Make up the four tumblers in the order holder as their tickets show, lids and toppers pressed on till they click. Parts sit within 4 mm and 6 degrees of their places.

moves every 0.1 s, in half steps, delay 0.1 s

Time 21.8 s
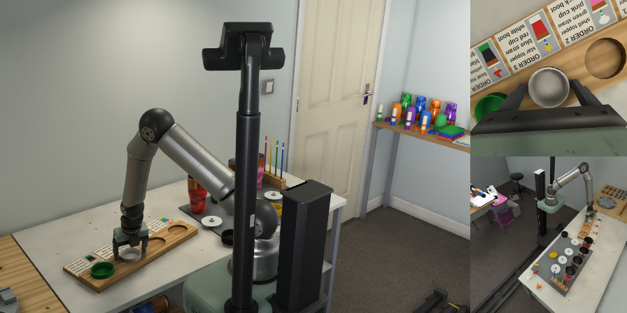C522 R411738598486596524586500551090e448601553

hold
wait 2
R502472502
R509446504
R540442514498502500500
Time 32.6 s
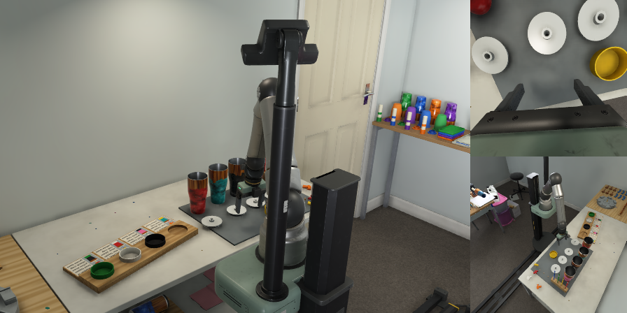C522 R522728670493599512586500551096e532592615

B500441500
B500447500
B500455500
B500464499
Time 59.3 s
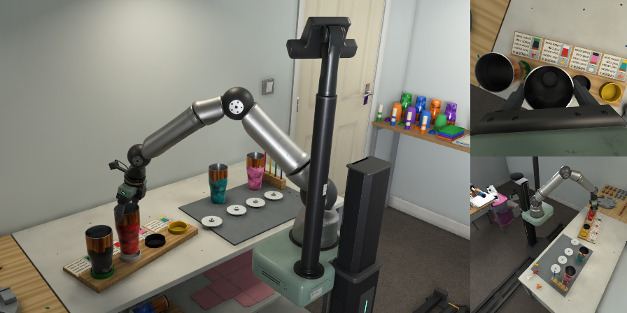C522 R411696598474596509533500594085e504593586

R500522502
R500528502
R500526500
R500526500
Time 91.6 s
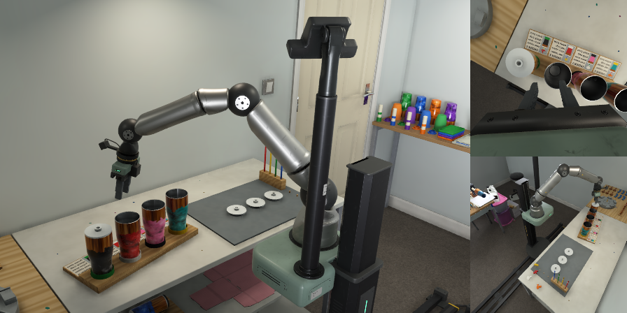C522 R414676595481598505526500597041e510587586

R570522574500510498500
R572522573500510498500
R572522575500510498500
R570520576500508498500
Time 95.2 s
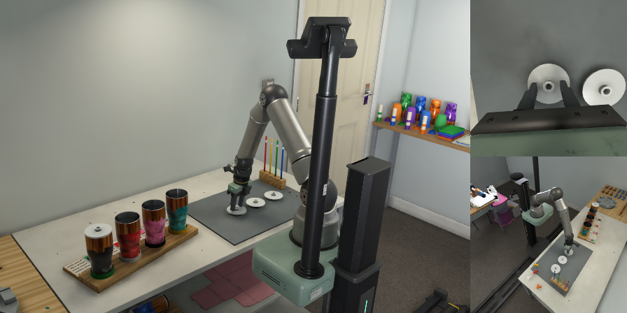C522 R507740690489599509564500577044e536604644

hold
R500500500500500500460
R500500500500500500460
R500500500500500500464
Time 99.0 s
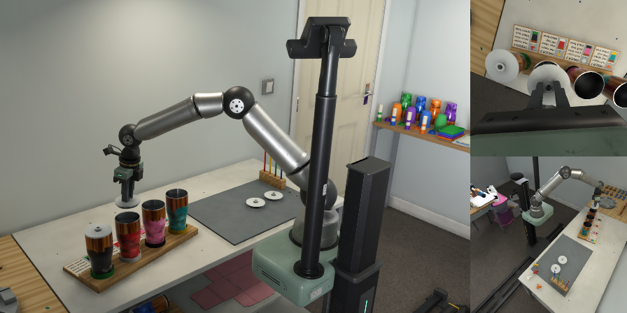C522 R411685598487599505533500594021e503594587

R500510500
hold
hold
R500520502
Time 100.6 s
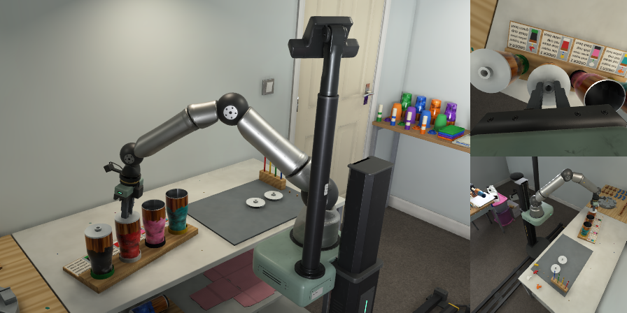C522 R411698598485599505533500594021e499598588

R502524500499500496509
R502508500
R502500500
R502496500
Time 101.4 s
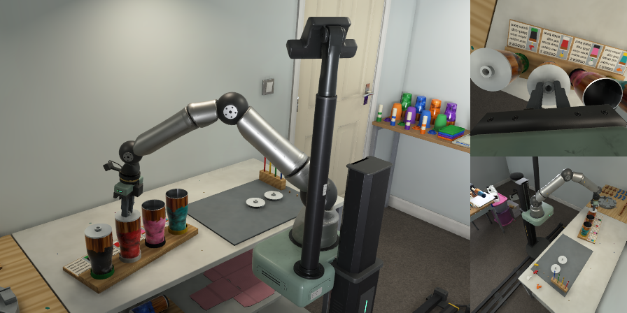C522 R411696598487599505533500594022e500597588

hold
R500506500
R500514500
R500512500
hold
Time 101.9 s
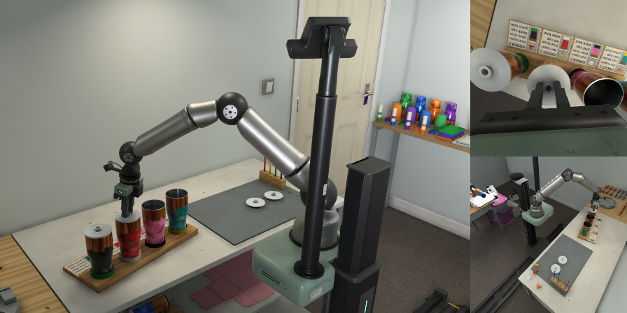C522 R411698598487599505533500594022e499598588

R502498500
hold
R500500500500500500519
hold
hold
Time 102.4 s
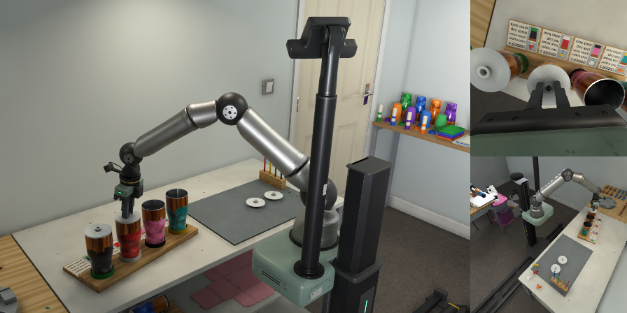C522 R411698598487599505533500594041e499598588

hold
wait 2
R502472502
R507444507
R528432525500502500500
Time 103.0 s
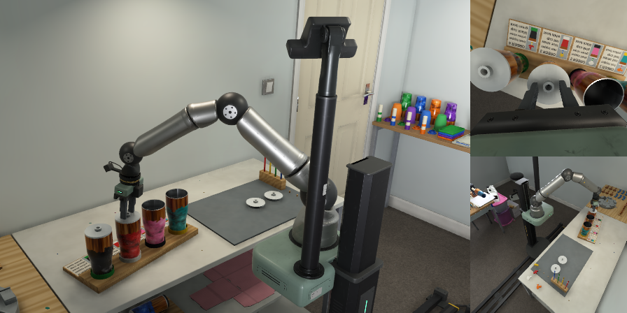C522 R412694598487599505533500594041e502595588

R548440547500504500500
R566462566500508500500
R576488572500512500500
R579508576500514500500
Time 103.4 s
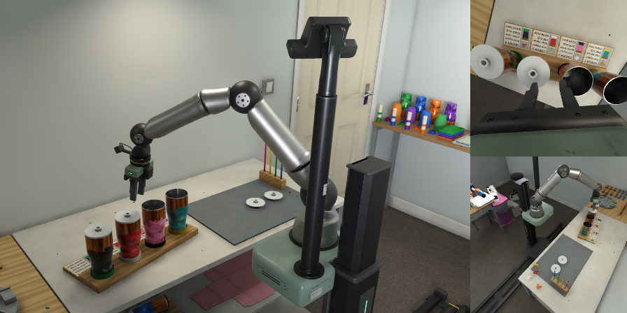C522 R424683609487599505537500593041e513586592

R579518576500512500500
R578522574500510498500
R578522574500510498500
R576522574500510500500
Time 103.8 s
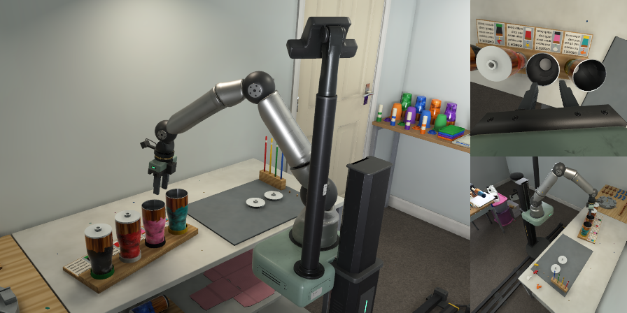C522 R439686624487599506544500590041e520582595

R579522576500510500500
R578524574500510500500
R576524572500510500500
R576522574500510498500
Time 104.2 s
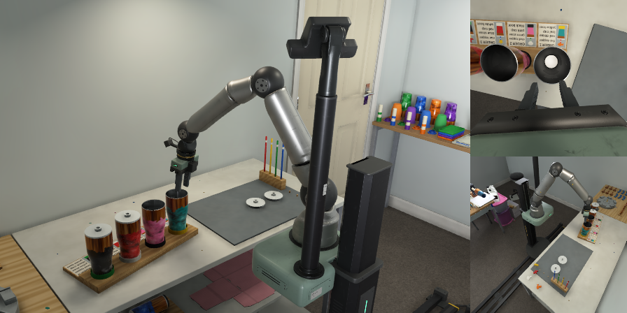C522 R456691641487599507551500586041e527580601

R578522574502510498500
R578524574502510500500
R576524574500510500503
R576524574500510500500
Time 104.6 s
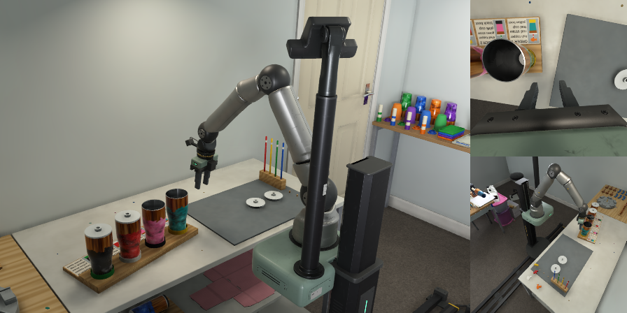C522 R476697659489599508559500581042e534580610

R576522574500510500500
R578522574500510500500
R579524576500510500500
R578522574500510500500
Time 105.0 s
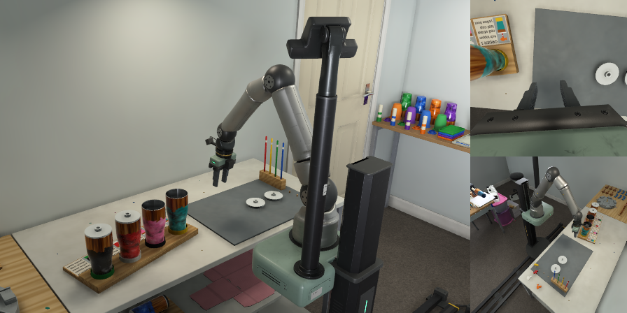C522 R493702676489599509565500576044e539582619

R578522574500510500500
R576526574502510500500
R576528574502512500500
R573534571500512500500e514530548
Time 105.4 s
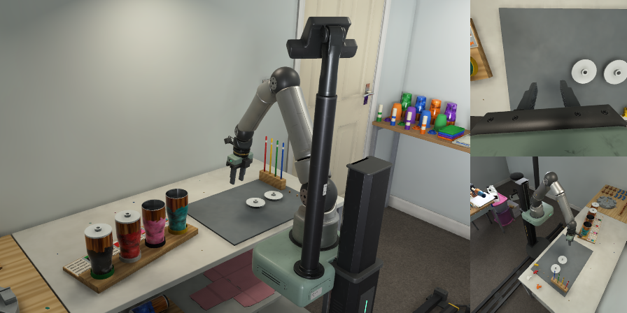C522 R510708692490599510570500571044e544587630

R571546567500512500500e513538553
R561562559500510500500e516546560
R553572550e518550560
R533568532e510546549
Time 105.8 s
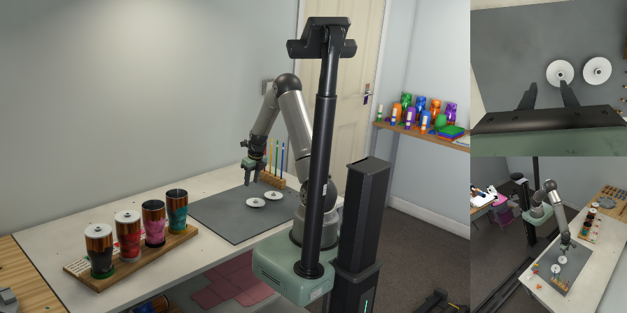C522 R525719706490599510576501565044e548597642

R513554514e502534532
R502528502e499516515
Re498504502
R500500500
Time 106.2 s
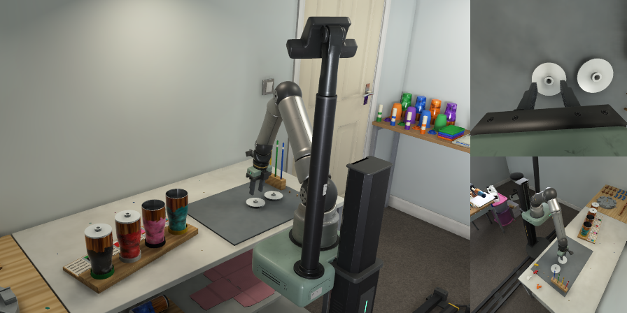C522 R528729709490599510576501565044e548601647

hold
R500504500
R500522498
R500542498
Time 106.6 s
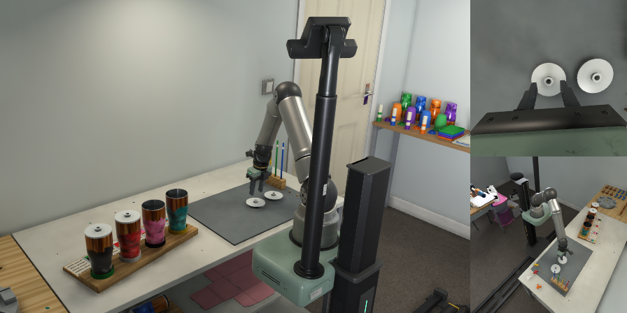C522 R528729709490599511576500565044e548602647

R500548500
R500542500
R500524500
hold
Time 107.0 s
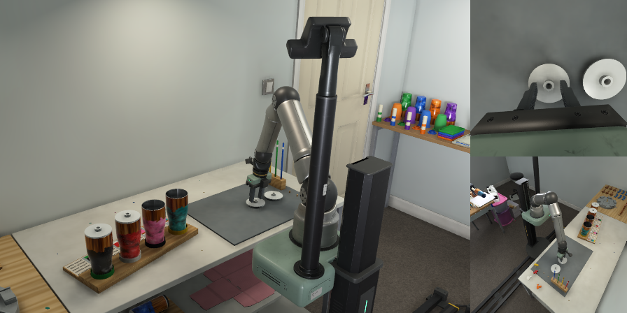C522 R528739709491599510576500565044e547608652

hold
R500500502500500500460
R500500502500500498460
R500500500500500500464
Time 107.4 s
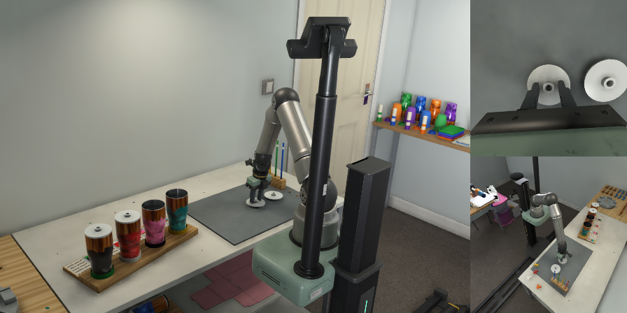C522 R528740709491599510576500565021e547608652

hold
hold
hold
R500472498
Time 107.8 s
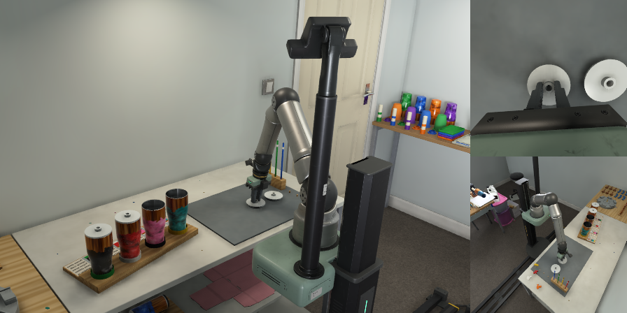C522 R528740709490599510576500565021e547608652

R497444496
R490420490
R480408482500500498500
R465408470500498498500
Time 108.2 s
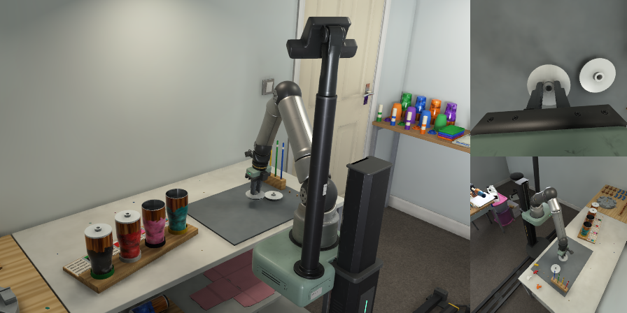C522 R527726708490599511576500565021e548601646

R455418460500496500500
R445434450500494500500
R435444442500492500500
R426456437500490500500
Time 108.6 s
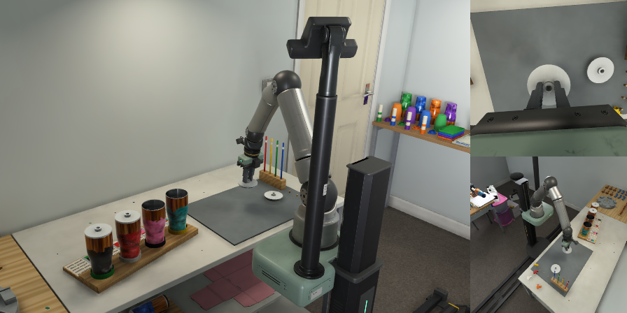C522 R514708696490599511573500568021e544587629

R425464433498490500500
R425468433498492500500
R425468433500494500500
R425468433500492500500
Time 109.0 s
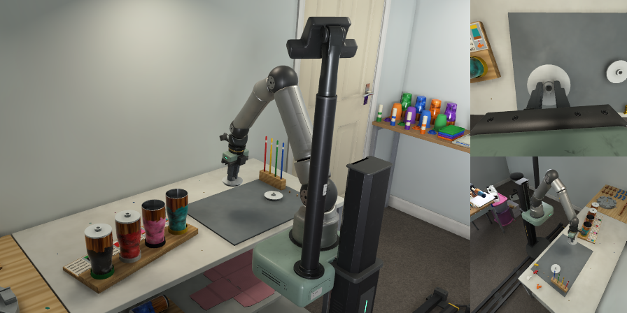C522 R497700682490599510569500573021e539582618

R425468433500492500500
R425468433500492500500
R425470433500492500500
R425468433498492500500
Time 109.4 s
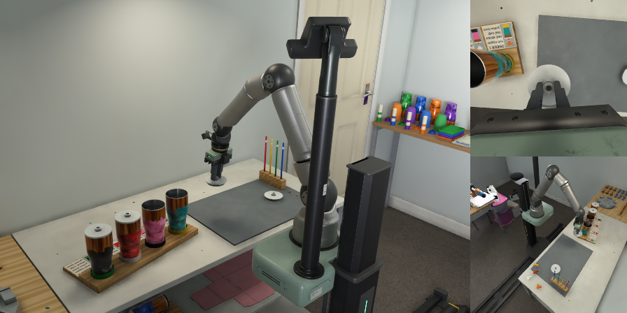C522 R481693667489599510564499577021e535579609

R425468433498492500500
R425468433500492500500
R425468433500492500500
R426468435500492500500
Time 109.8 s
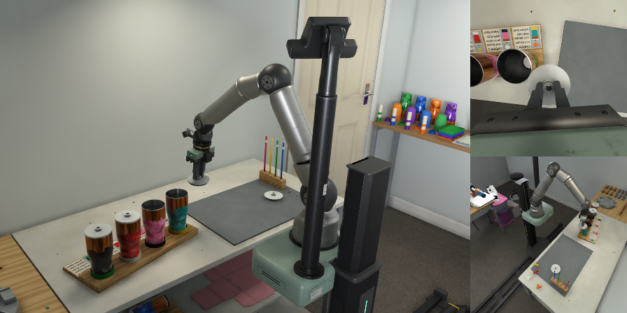C522 R466687654489599508560500580021e532578604

R425468433500492500500
R425468433500494500500
R425470433500492502500
R423476434500490502500
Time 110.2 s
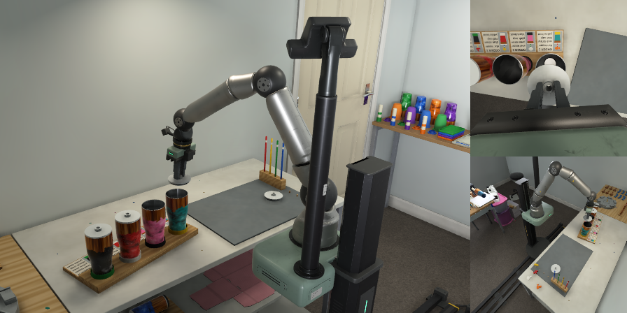C522 R449680639489599508555499583021e528579598

R423488432500492500500
R428514437500494500500
R440540447498494500500
R463548467
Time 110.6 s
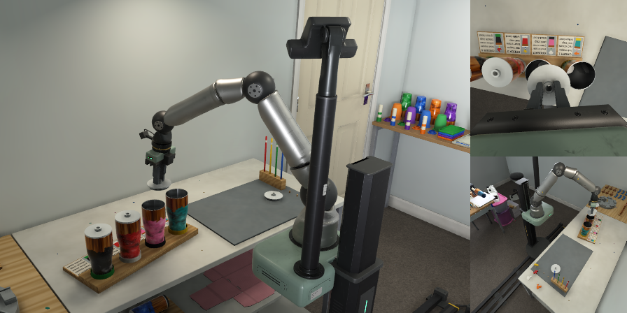C522 R432681623488599507550500587021e517584595

R485546487
R497526496
hold
hold
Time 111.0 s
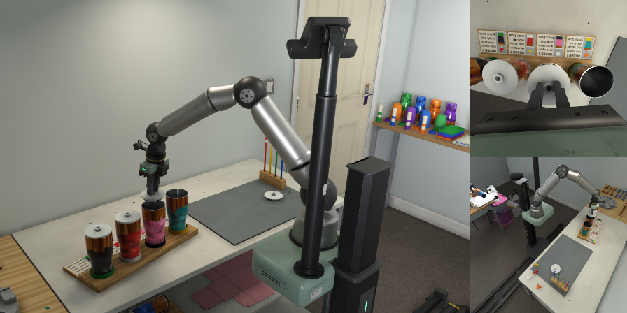C522 R430688622488599507549500587021e513587595

R500500500
R500504500
R500520500
R500534500
R500536500
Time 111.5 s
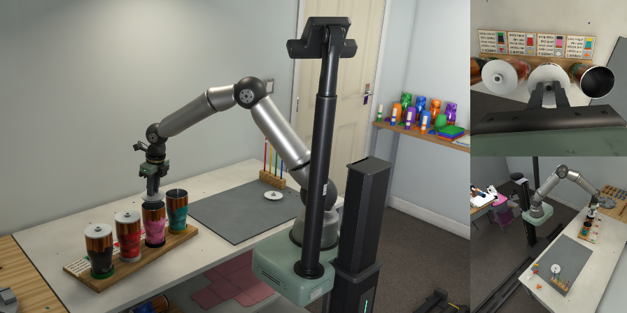C522 R430690622488599507549500587021e512588595

R500528500
R500520500
R500520500
R500522500
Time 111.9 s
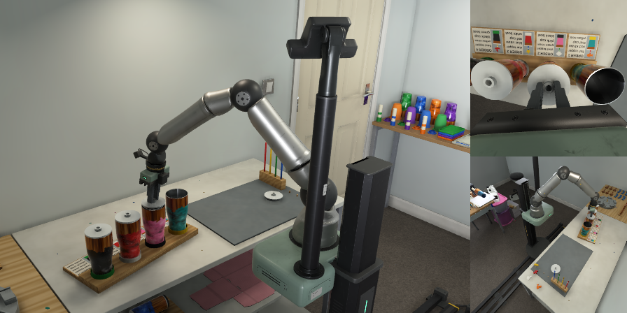C522 R430696622488599507549500587021e510590596

R500526500
R500534500
R500542500
R500542500
